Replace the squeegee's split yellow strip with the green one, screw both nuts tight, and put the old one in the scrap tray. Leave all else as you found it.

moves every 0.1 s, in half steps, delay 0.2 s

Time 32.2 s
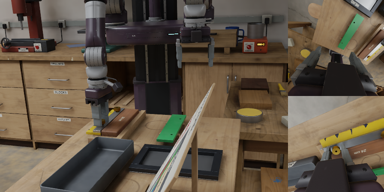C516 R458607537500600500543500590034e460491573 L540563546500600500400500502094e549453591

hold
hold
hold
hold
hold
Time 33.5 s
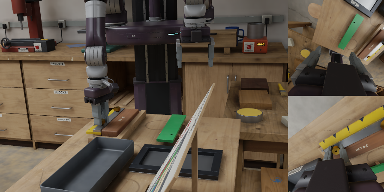C516 R458607537500600499560500580025e460490574 L540563546500600500400500502094e549453591

R501496503501400498500
R501496503501394498500
R501496503501394498500
R501494503501394498500
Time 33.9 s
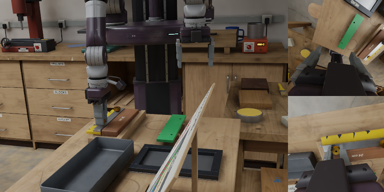C516 R458607537500600500515500599025e460490574 L540563546500600500400500502094e549453591

R501494503500392500500
R501494503500392500500
R501494503500392500500
R501496503501392498500
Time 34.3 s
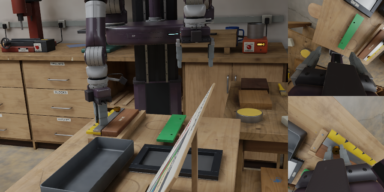C516 R458607537500600500441500581025e460490574 L540563546500600500400500502094e549453591

R501496503501394498500
R501496503501394498500
R501494503500394500500
R503494503498394499500
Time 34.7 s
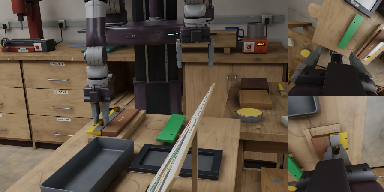C516 R458607537500600500401500516025e460490573 L540563546500600500400500502094e549453591

R503494503501392498500
R501496503501392498500
R501496503501394498500
R501494503501394498500
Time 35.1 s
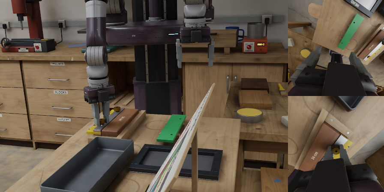C516 R458607537500600500418500443025e460490574 L540563546500600500400500502094e549453591

R501494503501394498500
R501494503501392498500
R501494503501394498500
R501494503498394499500
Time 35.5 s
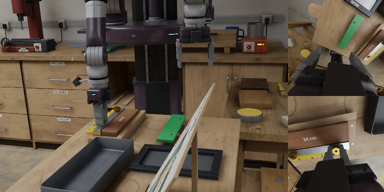C516 R458607537500600500482500402025e460490574 L540563546500600500400500502094e549453591

R501494503498394499500
R501496503500394500500
R499498502500394500500
R499498502501400498500
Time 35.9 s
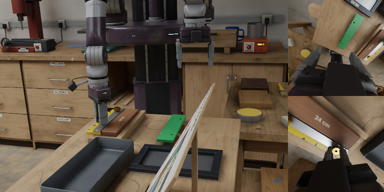C516 R458607537500600500556500417025e460490574 L540563546500600500400500502094e549453591

R501498503501436498500
R501498503500476500500
hold
hold
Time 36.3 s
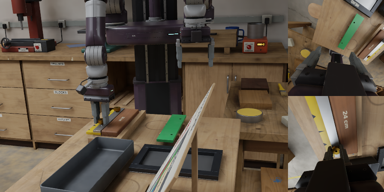C516 R458607537500600500595500468025e460490574 L540563546500600500400500502094e549453591

hold
hold
R500500500
hold
hold
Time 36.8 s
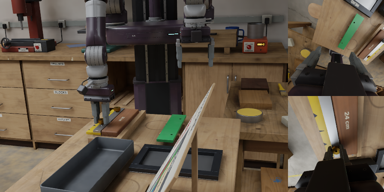C516 R458607537500600500595500470025e460490574 L540563546500600500400500502094e549453591

R501498503
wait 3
R499494502
R499490502
R501488503
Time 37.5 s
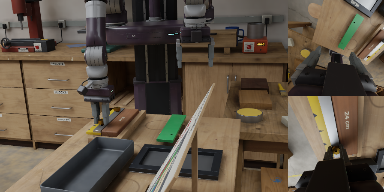C516 R458607537500600500595500470025e460490574 L540563546500600500400500502094e549453591

R501486503
R501486503
R501490503
hold
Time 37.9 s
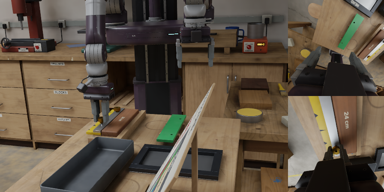C516 R458605537500600500595500470025e460489574 L540563546500600500400500502094e549453591

hold
hold
R511488500
R523480502
R539484502e524486495 Le501504498
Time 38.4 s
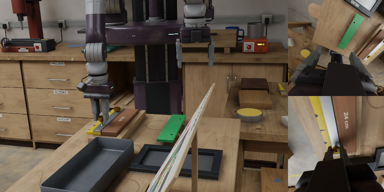C516 R458604537500600500595500470025e460488574 L540563546500600500400500502094e549453591

R547496503
R547508503
R539514502
R523522502
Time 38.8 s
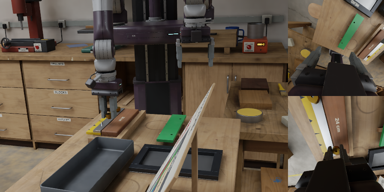C516 R466602537500600500595500470025e465485574 L540563546500600500400500502094e549453591

R508524501
R499520502
R499512502
R499504502
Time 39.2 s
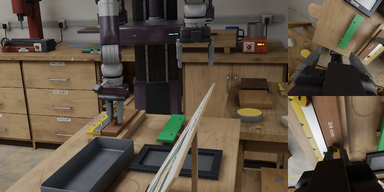C516 R470607537500600501595500470025e468489573 L540563546500600500400500502094e549453591

R501500503
hold
hold
R499498502500500500513
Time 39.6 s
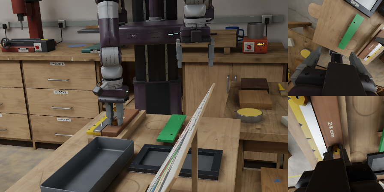C516 R470608537500600500595500470025e468491572 L540563546500600500400500502094e549453591

hold
hold
hold
hold
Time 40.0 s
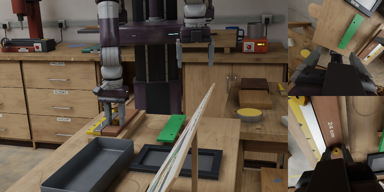C516 R470608537500600500595500470038e468491572 L540563546500600500400500502094e549453591

hold
R496476500 L481508509500528500496
R489456495500506500500 L460518517500558500490
R478458490500536500500 L440528526500586500500
R470476489500570500500 L430532530500602500494
R457486483500594500500 L424536532500610500500
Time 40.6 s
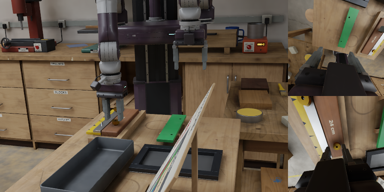C516 R469603536500600500594500466038e467487573 L535565547500600500404500529084e546454591

R448492479500604500500 L425536530499610502494
R445496476501608503500 L425536530499612502500
R445496476501608503500 L424536532501612503494
R444496478499610502500 L424538532502612501500
